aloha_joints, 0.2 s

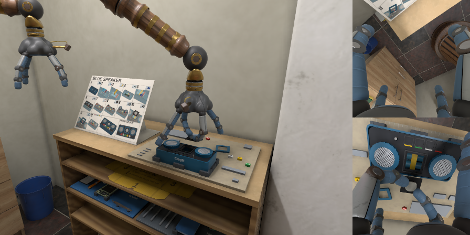R joints -30 105 123 108 85 54 65, 629 -359 82, 0 0 -100, 73 69 0, 21, tips 0 -20 163, 134 0 168, 0 21 163, -128 0 170. L joints 61 99 -91 116 -83 85 -35, 610 296 261, 0 0 -100, 0 -100 0, 195, tips 0 110 179, 110 0 179, 0 -110 179, -110 0 179. Torso joints 411. Camera -52 -509 373, 91 29 -29, 30 -95 1
[1.062, 1.721, -1.586, 2.023, -1.445, 1.491, -0.616, 1.00, 0.000, 0.110, 0.179, 0.110, 0.000, 0.179, 0.000, -0.110, 0.179, -0.110, 0.000, 0.179, -0.524, 1.836, 2.147, 1.889, 1.476, 0.948, 1.128, 0.11, 0.000, -0.020, 0.163, 0.134, 0.000, 0.168, 0.000, 0.021, 0.163, -0.128, 0.000, 0.170, 0.411]

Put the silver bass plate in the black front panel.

[1.062, 1.721, -1.586, 2.023, -1.445, 1.491, -0.616, 1.00, 0.000, 0.110, 0.179, 0.110, 0.000, 0.179, 0.000, -0.110, 0.179, -0.110, 0.000, 0.179, -0.544, 1.848, 2.158, 1.956, 1.512, 0.929, 1.084, 0.03, 0.000, -0.018, 0.162, 0.135, 0.000, 0.167, 0.000, 0.017, 0.160, -0.128, 0.000, 0.170, 0.411]
